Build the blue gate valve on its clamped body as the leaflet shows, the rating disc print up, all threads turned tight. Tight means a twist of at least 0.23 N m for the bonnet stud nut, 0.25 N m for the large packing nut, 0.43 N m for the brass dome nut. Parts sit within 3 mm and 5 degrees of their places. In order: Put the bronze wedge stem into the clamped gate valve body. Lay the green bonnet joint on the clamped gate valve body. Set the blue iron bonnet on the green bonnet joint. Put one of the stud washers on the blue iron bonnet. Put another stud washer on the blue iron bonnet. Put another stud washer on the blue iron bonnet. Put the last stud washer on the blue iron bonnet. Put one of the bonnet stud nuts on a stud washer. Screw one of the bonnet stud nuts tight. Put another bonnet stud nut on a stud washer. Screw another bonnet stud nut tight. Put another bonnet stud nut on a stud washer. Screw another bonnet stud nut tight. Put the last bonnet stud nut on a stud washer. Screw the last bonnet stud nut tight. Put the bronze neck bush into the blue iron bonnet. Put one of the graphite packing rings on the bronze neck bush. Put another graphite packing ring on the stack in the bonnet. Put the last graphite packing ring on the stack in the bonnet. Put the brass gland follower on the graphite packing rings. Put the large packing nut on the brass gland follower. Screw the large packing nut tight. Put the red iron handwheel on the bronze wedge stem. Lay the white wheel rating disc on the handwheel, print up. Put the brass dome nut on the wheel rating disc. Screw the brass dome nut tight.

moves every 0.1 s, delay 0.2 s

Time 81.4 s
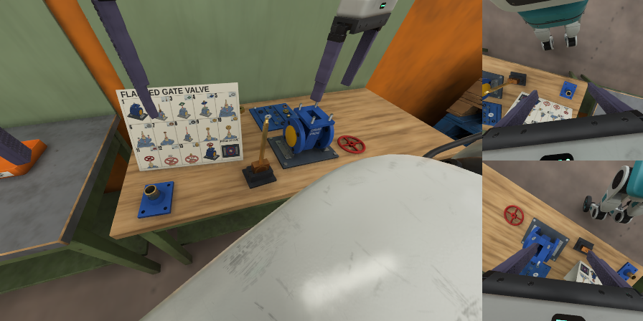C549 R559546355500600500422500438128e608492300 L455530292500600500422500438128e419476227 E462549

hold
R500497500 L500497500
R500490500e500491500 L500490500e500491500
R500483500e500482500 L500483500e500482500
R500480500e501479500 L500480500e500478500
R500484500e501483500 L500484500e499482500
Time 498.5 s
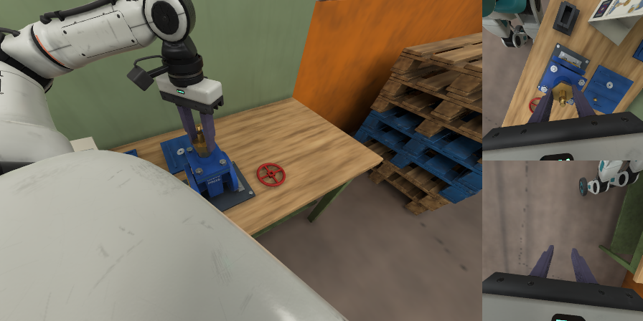C549 R665549199500600500455500589046e601489159 L474574332500600500411500545045e402522325 E540549

L499500500499554500500e499499499
L499500500499554500500
L499500500499554500500
L499500501499554500500
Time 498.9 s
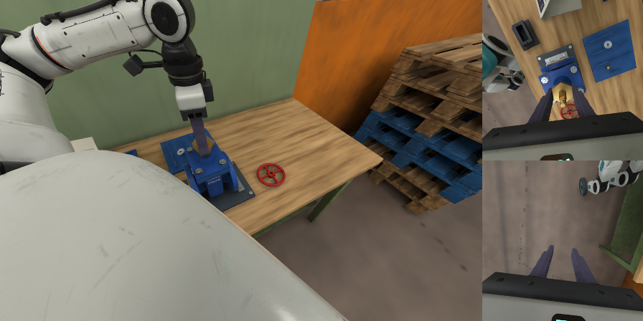C549 R665550199500600500455500589046e601489159 L474574332500600500481500598045e401523325 E540549

L499500501499554500500
L499500501499554500500
L499500501500554500500e501497499
L499500501500554501500
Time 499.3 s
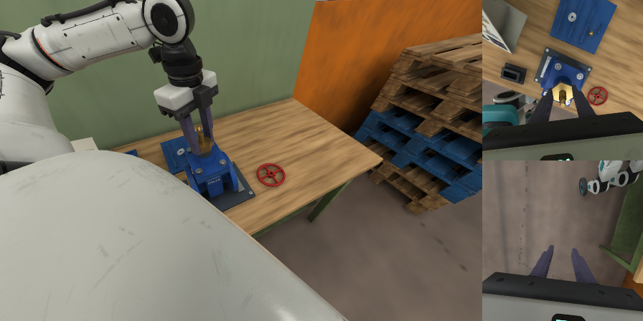C549 R665550199500600500455500589046e601489159 L474574332500600500559499581045e401524325 E540549

L500500501500554501500
L500500501500554501500
L500500501500554501500
L500500501500554500500
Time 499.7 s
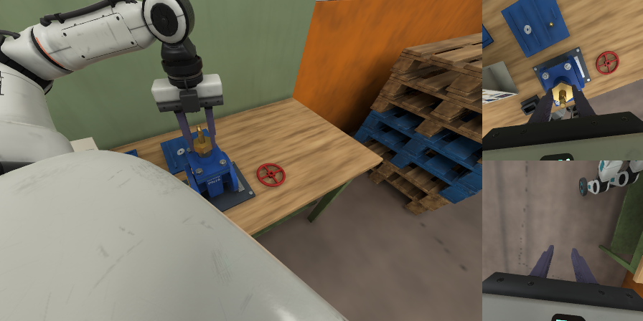C549 R665550199500600500455500589046e601489159 L475574332501600500599500513045e401523325 E540549

L500500501500552500500
L500500501500541500500
L500500501500530500500
L500500501500525500500
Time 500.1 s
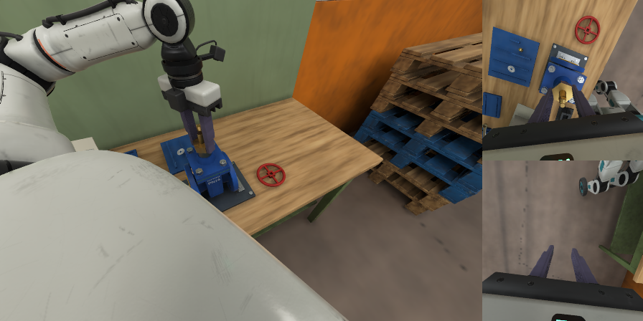C549 R665550199500600500455500589046e601489159 L474574332500600500578500438045e401524325 E540549

L500500501500522500500e500497499
L500500501500513500500
hold
hold
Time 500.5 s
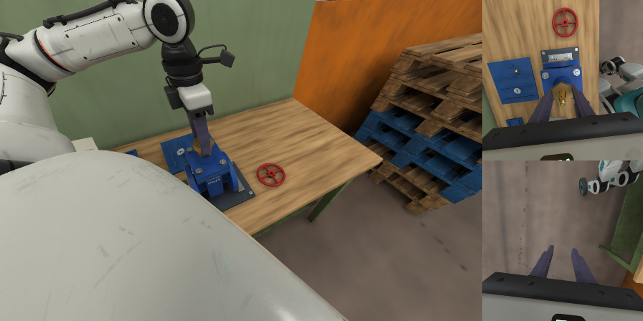C549 R665550199500600500455500589046e601489159 L474574332500600500548500412045e401524325 E540549

hold
L500500501500500500515
hold
hold
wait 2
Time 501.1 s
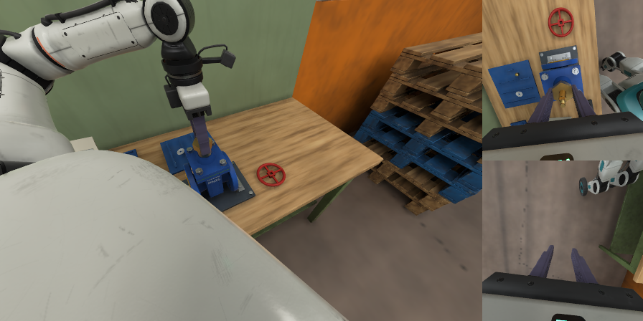C549 R665549199500600500455500589046e601489159 L474574332500600500544500410045e401523325 E540549

hold
L500500499500489500500
L500500500500471500500
L500500500500458500500
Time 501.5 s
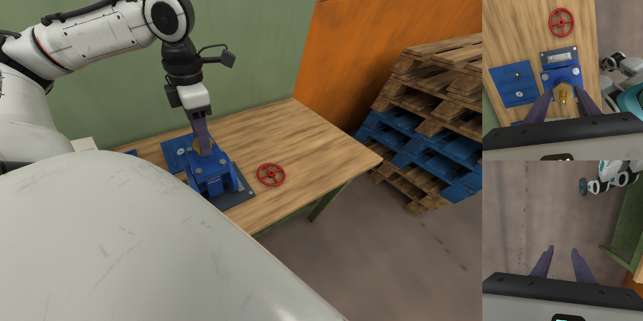C549 R665549199500600500455500589046e601489159 L474574332500600500546500411060e401523325 E540549

L500500500500454500500
L500500500500454501500
L500500500500454501500
L500500500500464500500
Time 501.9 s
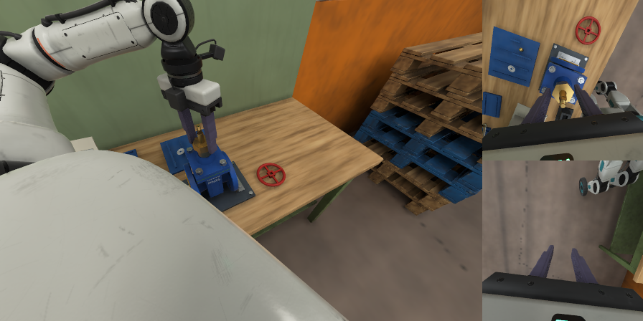C549 R665549199500600500455500589046e601489159 L474574332500600500589500454060e401524325 E540549

L500500500500483500500
L500500500500496500500
hold
hold
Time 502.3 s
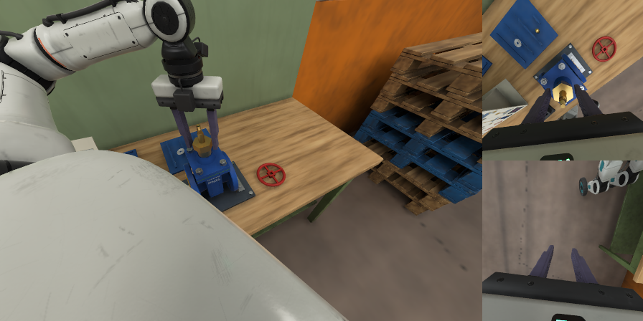C549 R665549199500600500455500589046e601489159 L474574332500600500600500493060e402524325 E540549

L500500500500500500460
L500500500500500500460
L500500500500500500460
hold
L500500500500500500460
L500500500500500500490
L500500500500505500490e499497499
